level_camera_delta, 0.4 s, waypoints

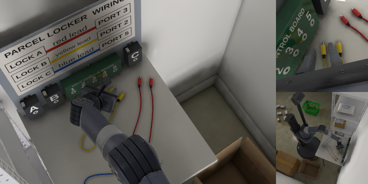R -112 1297 606, 27 71 65, 93 -1 -37, 30. Camera 2192, -1 91 42, 100 1 0

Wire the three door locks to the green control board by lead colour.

R501527508500502500500
